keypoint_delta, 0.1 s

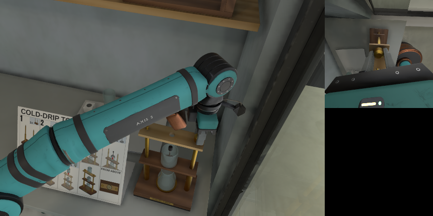R 139 570 481, 0 100 0, 2 0 -100, 27. Camera 1691, 4 69 72, 100 -5 0

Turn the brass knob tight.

R500501501514499487484499511
